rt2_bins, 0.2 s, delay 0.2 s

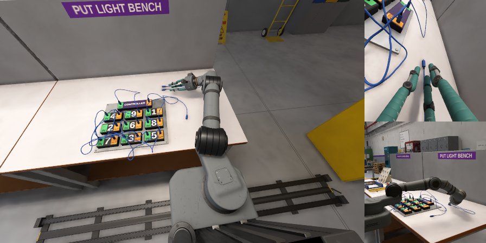R 805 131 44, 38 81 -44, 22 39 90, 29. Base. Head -8 55. Camera 11 159 709, 57 -8 -82, -14 -99 0

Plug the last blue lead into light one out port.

0 137 146 122 128 126 128 197 128 128 128 128 128
